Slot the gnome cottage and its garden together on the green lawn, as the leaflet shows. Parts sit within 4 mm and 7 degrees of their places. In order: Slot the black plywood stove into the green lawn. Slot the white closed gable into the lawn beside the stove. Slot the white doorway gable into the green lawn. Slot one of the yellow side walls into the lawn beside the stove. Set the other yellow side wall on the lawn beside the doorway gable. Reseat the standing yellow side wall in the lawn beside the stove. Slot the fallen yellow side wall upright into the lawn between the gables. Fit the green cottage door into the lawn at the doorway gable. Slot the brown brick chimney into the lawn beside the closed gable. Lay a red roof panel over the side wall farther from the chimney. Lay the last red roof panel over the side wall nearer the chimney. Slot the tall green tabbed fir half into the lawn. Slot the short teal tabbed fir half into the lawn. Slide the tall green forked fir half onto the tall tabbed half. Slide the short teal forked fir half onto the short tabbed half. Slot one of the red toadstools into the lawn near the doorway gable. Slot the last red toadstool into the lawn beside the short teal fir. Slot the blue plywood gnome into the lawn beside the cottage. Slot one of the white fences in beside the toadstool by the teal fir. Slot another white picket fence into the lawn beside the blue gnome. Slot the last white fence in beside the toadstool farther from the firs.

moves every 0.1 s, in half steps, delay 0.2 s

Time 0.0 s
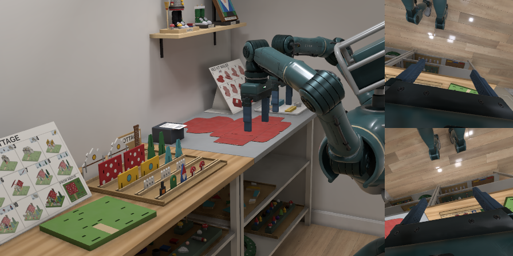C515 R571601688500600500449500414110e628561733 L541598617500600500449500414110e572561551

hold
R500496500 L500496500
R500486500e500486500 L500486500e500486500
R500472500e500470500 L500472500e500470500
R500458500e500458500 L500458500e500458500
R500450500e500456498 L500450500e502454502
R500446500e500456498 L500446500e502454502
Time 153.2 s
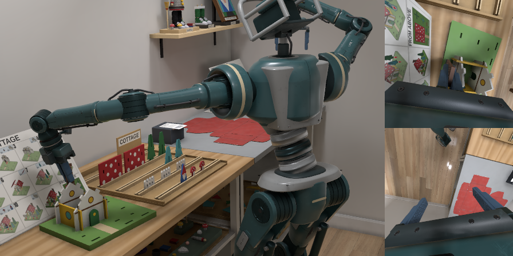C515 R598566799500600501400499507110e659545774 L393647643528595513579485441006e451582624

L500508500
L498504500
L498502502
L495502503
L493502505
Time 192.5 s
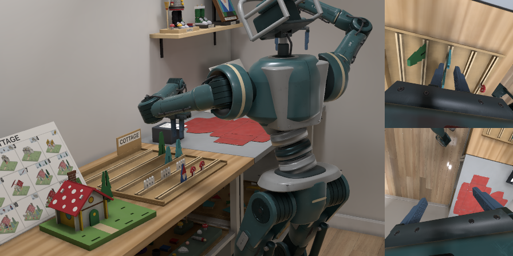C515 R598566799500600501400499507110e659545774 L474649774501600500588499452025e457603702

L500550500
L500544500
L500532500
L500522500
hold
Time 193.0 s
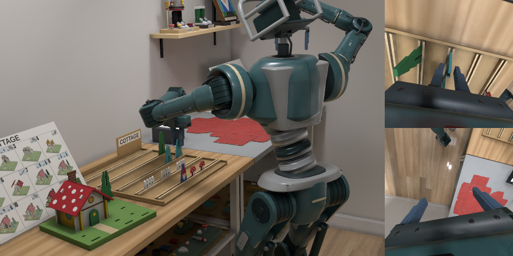C515 R598566799500600501400499507110e659545774 L474660774501600500588499452025e458607701

hold
L500500500
L500500500500500500475
hold
hold
hold
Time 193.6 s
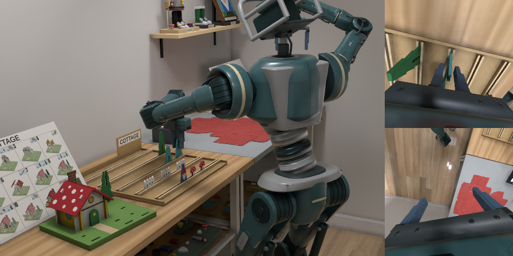C515 R598566799500600501400499507110e659545774 L474662774501600500588499452016e458608701

hold
hold
L500486498
L500460498
L498442481
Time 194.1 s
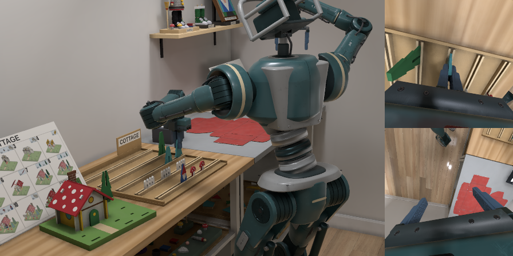C515 R598566799500600501400499507110e659545774 L474661773501600500588499452006e458608701

L497438451498500500500
L497448422
L496460404496502497500
L494474393497504495500
L493482389497504495500
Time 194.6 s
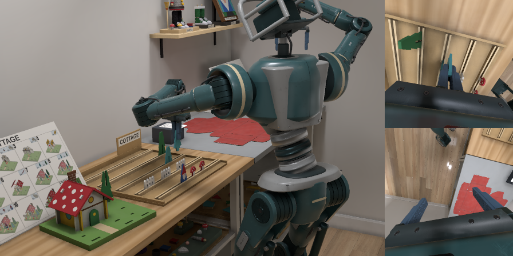C515 R598566799499600500400499507110e659545774 L474647759501600499587499451006e450603689

L489486388497504495500
L485490387495504495500
L483494389
L479498388496504497500
L477498390497504495500
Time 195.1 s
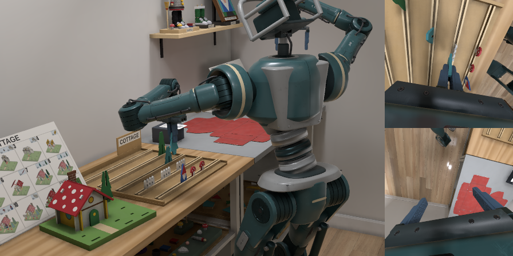C515 R598566799499600500400499507110e659545774 L471643730504600497585495448006e444599662

L472500391497504495500
L468502392497504495500
L464504393496504497500
L461504397496504497500
L457506398496502497500
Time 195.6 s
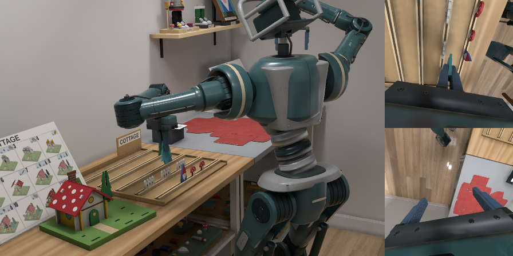C515 R598566799499600500400499507110e659545774 L463643702507600495583491445006e448587631

L454508399497502495500
L450508401497504495500
L446510400e557446440
L443512403496504497500
L441514405
